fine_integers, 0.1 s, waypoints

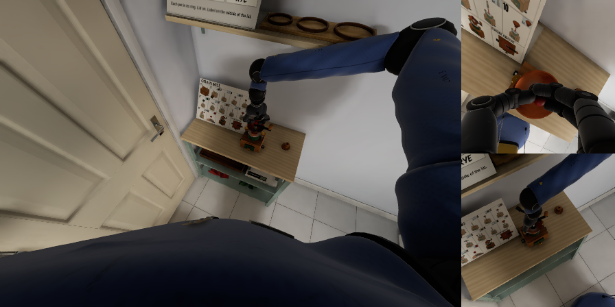R 798 -59 218, 22 -9 -97, 19 -97 13, 3, tips 0 -16 159, 15 0 157, -15 20 161. Base. Camera 127 4 930, 51 7 -86, 13 -99 0
79771,-5869,21823,29952,3167,3202,346,0,-1594,15867,1517,37,15671,-1517,1966,16138,0,0,0

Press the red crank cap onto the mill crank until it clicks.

79784,-5891,22074,29955,3043,3163,0,0,-934,15506,1517,141,15749,-1517,785,15625,-9,-2,0
